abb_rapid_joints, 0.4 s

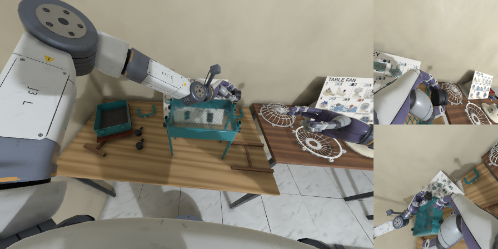R joints -25 60 39 114 131 -59 48, 424 -330 400, 0 100 0, 94 0 -34, 79, tips 15 0 124, 24 93 125, 6 94 126, -10 40 66, -22 39 60. L joints 115 8 -130 96 -10 -25 -151, 597 -165 351, 2 -90 -43, -100 -2 -1, 35, tips 15 -21 124, 23 -70 125, 6 -72 125, -10 -43 56, -22 -42 51. Torso joints 689. Base. Head 5 49. Camera 127 6 677, 65 5 -76, 8 -100 0
T_ROB_R: MoveAbsJ [-25.4,60.4,39.4,113.9,131.2,-59.0,47.7], vmax, fine, tool0;
T_ROB_R: g_MoveTo 78.8;
T_ROB_R: Set_thumb [14.9,-0.3,124.2];
T_ROB_R: Set_index [23.8,93.4,125.5];
T_ROB_R: Set_middle [6.1,93.7,125.7];
T_ROB_R: Set_ring [-9.9,40.1,66.1];
T_ROB_R: Set_little [-21.6,38.8,59.7];
T_ROB_L: MoveAbsJ [114.8,8.3,-130.5,96.2,-9.5,-24.8,-151.1], vmax, fine, tool0;
T_ROB_L: g_MoveTo 34.9;
T_ROB_L: Set_thumb [14.5,-21.2,124.4];
T_ROB_L: Set_index [23.1,-70.1,125.1];
T_ROB_L: Set_middle [5.9,-72.1,125.0];
T_ROB_L: Set_ring [-10.0,-43.0,55.8];
T_ROB_L: Set_little [-22.2,-42.1,50.8];
Set_torso [689.1];
Set_base [0.0,0.0,0.0];
Set_head [4.7,49.2];

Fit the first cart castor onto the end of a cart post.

T_ROB_R: g_MoveTo 79.1;
T_ROB_R: Set_thumb [14.9,-1.0,124.2];
T_ROB_R: Set_index [23.7,93.6,125.3];
T_ROB_R: Set_middle [6.1,94.2,125.6];
T_ROB_R: Set_ring [-9.9,40.1,66.2];
T_ROB_R: Set_little [-21.5,39.2,59.5];
T_ROB_L: g_MoveTo 51.9;
T_ROB_L: Set_thumb [14.5,-11.3,124.5];
T_ROB_L: Set_index [23.8,-80.9,125.2];
T_ROB_L: Set_middle [5.9,-83.0,125.2];
T_ROB_L: Set_ring [-10.0,-41.0,59.8];
T_ROB_L: Set_little [-21.2,-40.1,52.8];
Set_base [0.0,0.1,0.0];
